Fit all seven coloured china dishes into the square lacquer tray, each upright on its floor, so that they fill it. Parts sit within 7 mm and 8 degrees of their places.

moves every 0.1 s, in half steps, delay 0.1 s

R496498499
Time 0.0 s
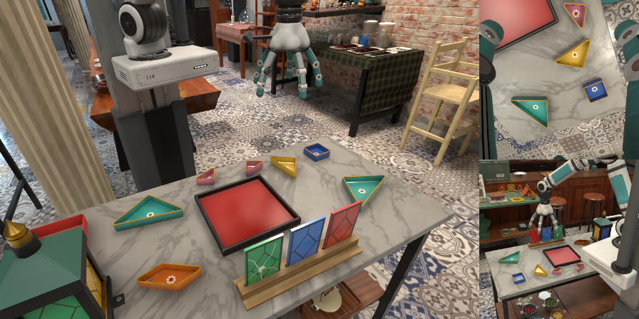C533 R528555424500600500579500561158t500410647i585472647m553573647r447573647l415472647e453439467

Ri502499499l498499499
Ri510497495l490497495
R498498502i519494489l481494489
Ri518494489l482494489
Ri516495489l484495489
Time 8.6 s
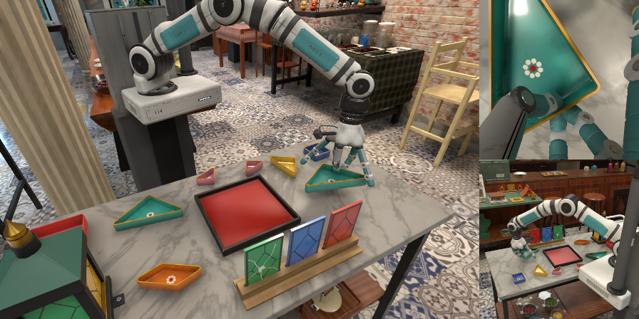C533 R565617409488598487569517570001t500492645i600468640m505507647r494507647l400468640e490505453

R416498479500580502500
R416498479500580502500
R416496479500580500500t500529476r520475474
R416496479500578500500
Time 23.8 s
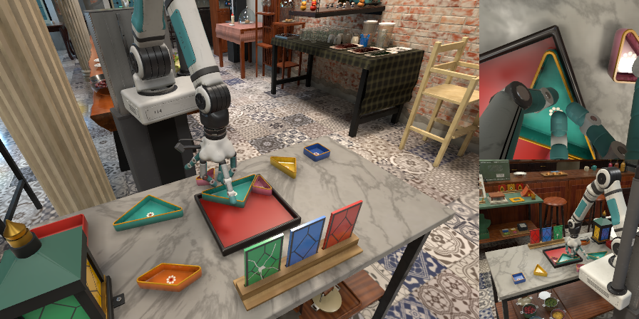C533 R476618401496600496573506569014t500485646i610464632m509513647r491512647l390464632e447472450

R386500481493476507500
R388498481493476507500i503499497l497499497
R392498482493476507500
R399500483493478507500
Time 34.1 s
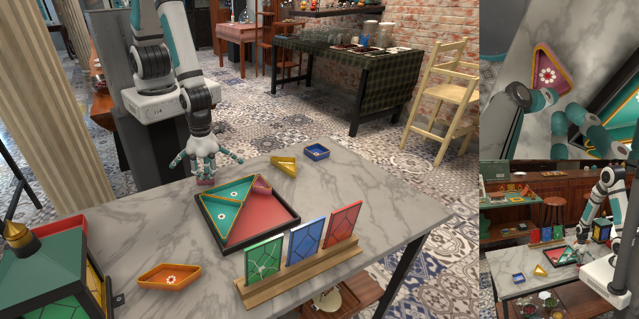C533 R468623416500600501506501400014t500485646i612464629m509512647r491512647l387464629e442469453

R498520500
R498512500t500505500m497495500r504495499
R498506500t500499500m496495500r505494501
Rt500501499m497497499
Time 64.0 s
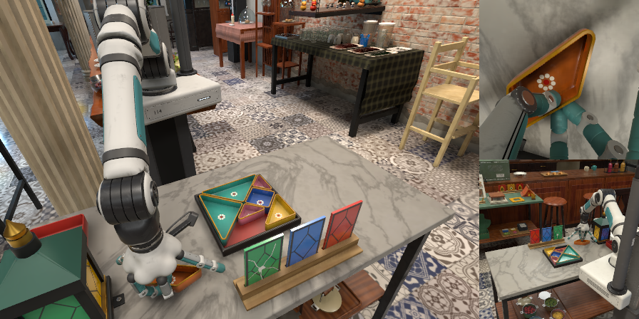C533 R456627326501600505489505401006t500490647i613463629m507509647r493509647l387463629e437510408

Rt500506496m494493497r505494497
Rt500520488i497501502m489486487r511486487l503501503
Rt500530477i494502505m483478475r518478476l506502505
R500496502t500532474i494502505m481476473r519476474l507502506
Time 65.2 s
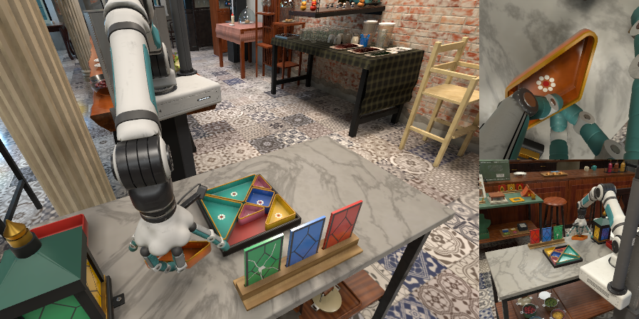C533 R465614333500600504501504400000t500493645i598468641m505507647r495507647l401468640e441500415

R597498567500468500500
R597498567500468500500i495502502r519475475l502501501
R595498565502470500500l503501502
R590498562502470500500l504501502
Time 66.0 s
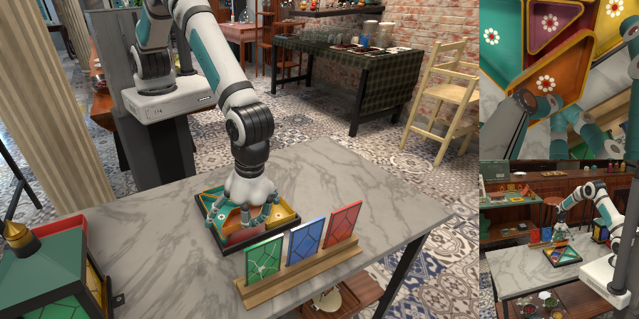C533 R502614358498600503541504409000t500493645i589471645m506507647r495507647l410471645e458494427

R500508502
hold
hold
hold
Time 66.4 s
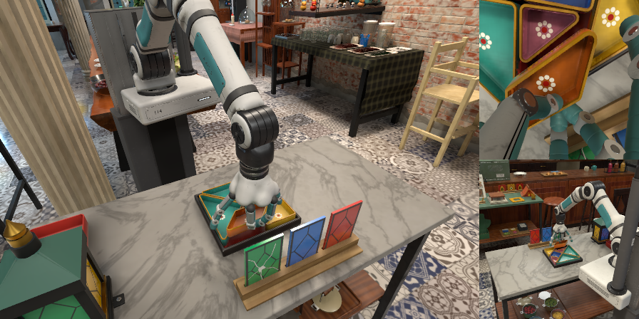C533 R503616359498600503543504410000t500493645i589471645m506507647r495507647l411471645e459495427

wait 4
R496496501
hold
R497500504
R497502504500498500500
R497508504
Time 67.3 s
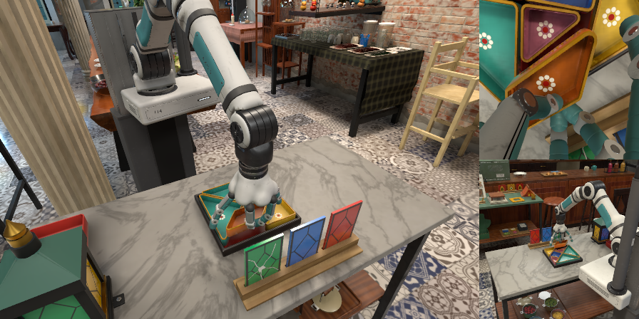C533 R503616359498600503543504410000t500493645i589471645m506507647r495507647l411471645e459495427

R498514502
R498520502
R498520500
R498520502m481476476r519475474
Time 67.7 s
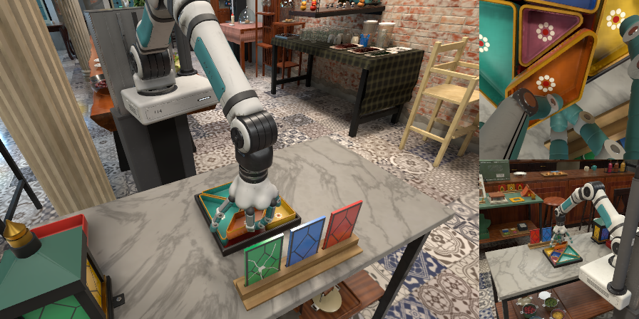C533 R503619359498600503544504410000t500493645i589471645m506507647r495507647l411471645e459496426

R498520502
R498518502
R500514500t500523483m485481483r515480482
R500506502t500508495m495493495r506493495
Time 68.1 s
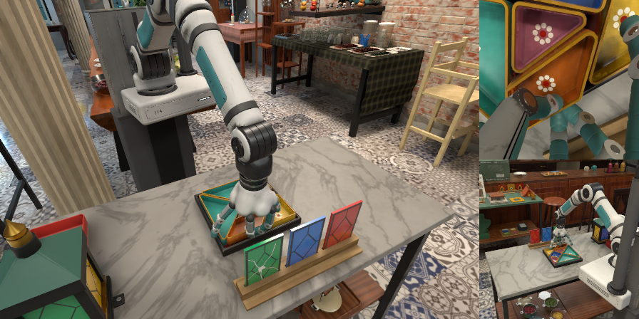C533 R503624359498600503544504410000t500493645i589471645m505507647r495507647l411471645e460499424

Rt500499500m500501500r500501500
hold
R498498500t500500499m500500499r500500499
Rt500500499m500501500r500501500
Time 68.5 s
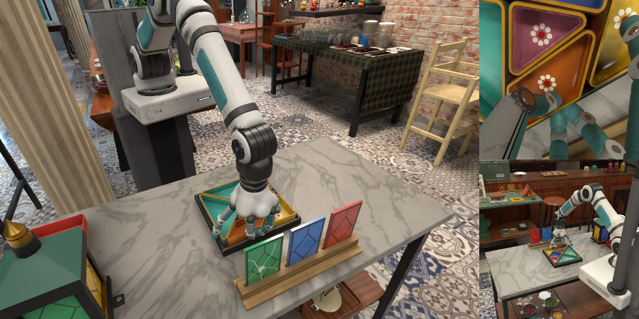C533 R503625360498600503544504410005t500490646i589471645m506508647r494508647l411471645e460499424

Rt500498499i502499499m502502499r499502499l498500499
R498496502t500497499m502503500r498503500
hold
Rt500498501i509497495m501502500r499502500l490497495
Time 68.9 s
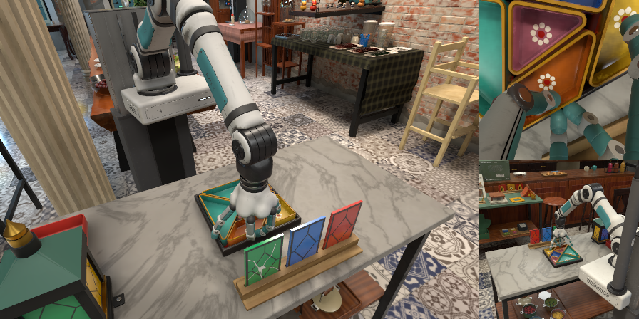C533 R503625359498600503544504410009t500488645i590471644m508510647r492510647l410471644e460499424

Ri515495491l487496492
R498494500l487496492
R498486500t500499501i511497493l488496491
R496464501t500496501i508497493m502503500r498503500l491497493
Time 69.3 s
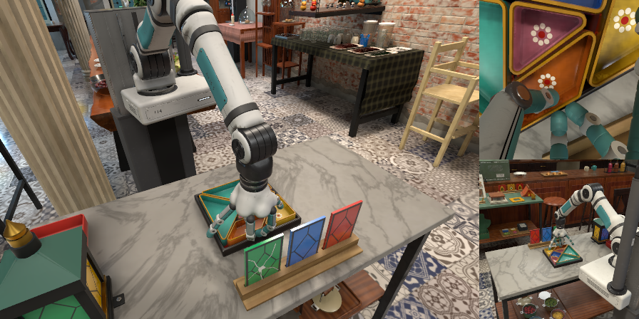C533 R503624360498600504544504410013t500486646i603467637m509512647r491511647l398467638e460499425

R492434501t500492501i506498494m504506500r496506500l493497494
R476410496t500490500m506508500r494509500
R450398495t500489500i504499496m507510500r493510500
R423404490498500498500t500491500i506498494m506508500r494509500l498500499
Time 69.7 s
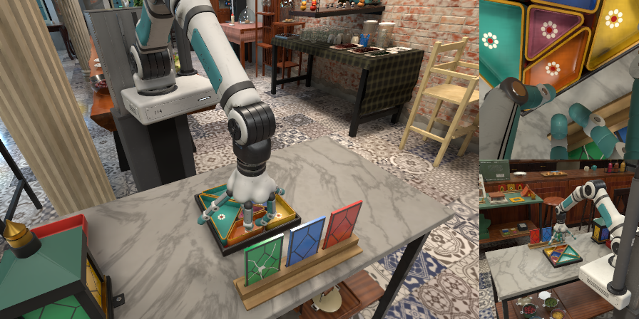C533 R500609359498600503544504410028t500477647i608465633m513517646r487518646l389464630e454488430

R399424489t500494500m504506500l499500499
R383452486498500500500i504499496r498503500
R379476486i504499496l499500499
R389492487498500500500l497499497
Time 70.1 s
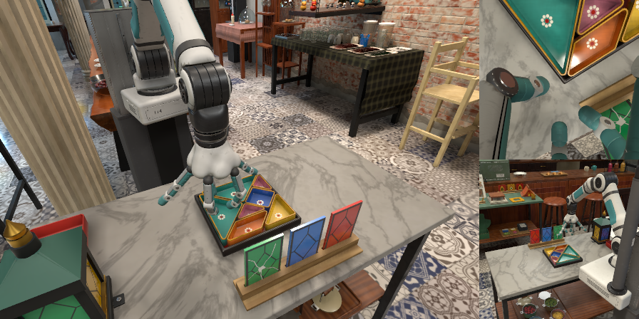C533 R481595356499600502544502410044t500470647i610464632m518524646r483524646l389464631e444480435

R406498490
R432500494
R462498496l498499498
R484498500498500500500
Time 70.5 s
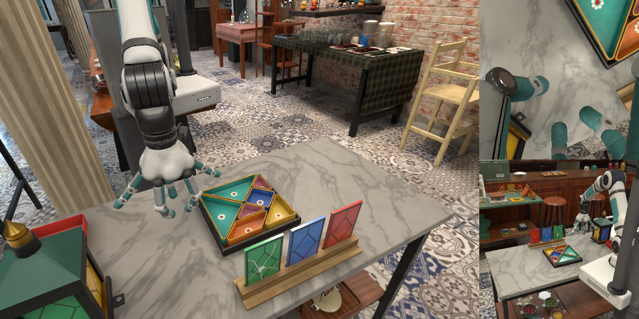C533 R460595354500600501544501410045t500470647i610464632m518525646r482525646l388464630e435477435

R494498501
hold
hold
hold
hold
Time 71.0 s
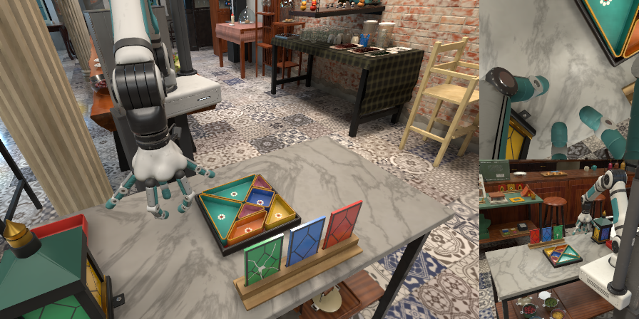C533 R458595353500600500544500410045t500470647i610464632m518525646r482525646l387463629e434477436

hold
R500500502
hold
R500498502l501500500
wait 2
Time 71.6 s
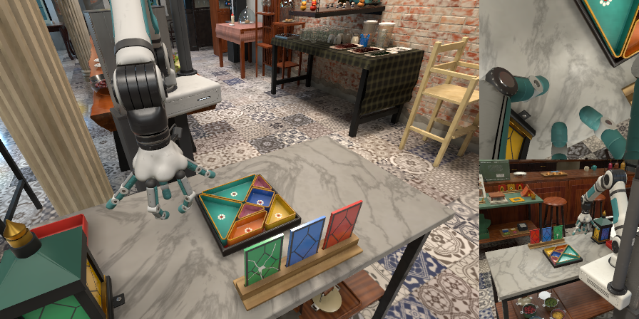C533 R459595353500600500544500410045t500470647i610464632m518525646r482525646l388463630e435477436

Rl496499497
Rl496499496
hold
Rl499500499
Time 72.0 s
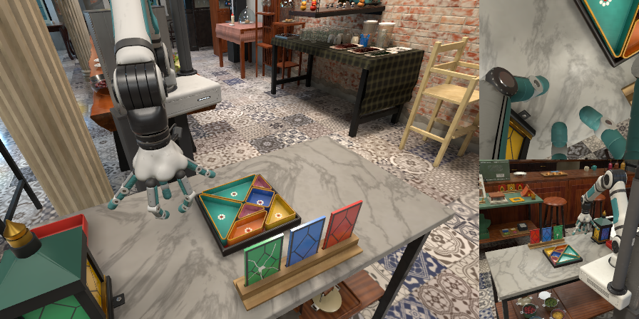C533 R459595353500600500544500410045t500470647i610464632m518525646r482525646l388464630e435477436

hold
hold
hold
hold
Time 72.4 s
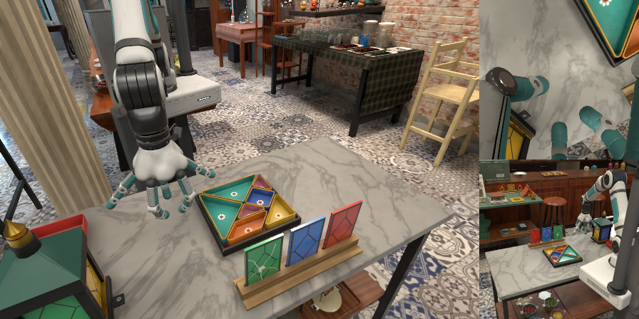C533 R459595353500600500544500410045t500470647i610464632m518525646r482525646l387463629e435477436

hold
hold
hold
hold
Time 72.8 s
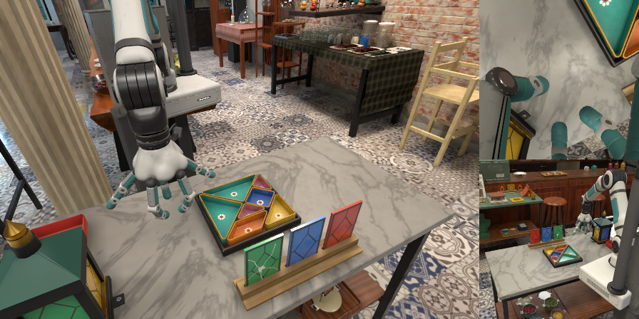C533 R459595353500600500544500410045t500470647i610464632m518525646r482525646l387463629e435477436

done
